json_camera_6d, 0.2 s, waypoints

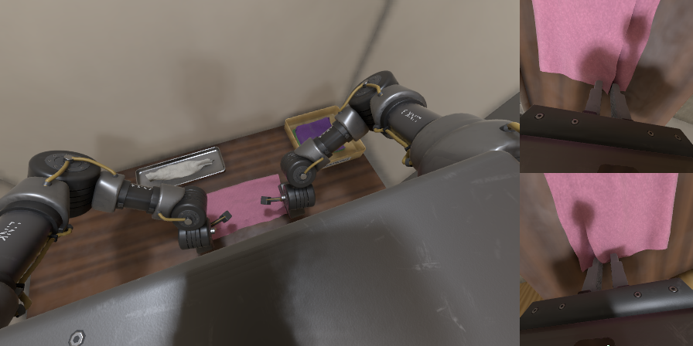R 95 103 812, -4 21 98, -31 -93 19, 16. L -184 196 763, -12 23 97, 32 93 -18, 16. Base. Camera 792, 0 -46 -89
{"right": {"position": [0.095, 0.103, 0.812], "rotation": [-0.948, 0.299, -0.105, -0.314, -0.931, 0.186], "gripper": 0.016}, "left": {"position": [-0.184, 0.196, 0.763], "rotation": [0.941, -0.283, 0.184, 0.315, 0.932, -0.180], "gripper": 0.016}, "base": [0.000, 0.000, 0.000]}

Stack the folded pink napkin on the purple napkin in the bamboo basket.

{"right": {"position": [0.103, 0.099, 0.804], "rotation": [-0.949, 0.298, -0.108, -0.314, -0.930, 0.193], "gripper": 0.016}, "left": {"position": [-0.188, 0.196, 0.752], "rotation": [0.941, -0.285, 0.181, 0.318, 0.928, -0.193], "gripper": 0.016}, "base": [0.000, 0.000, 0.000]}
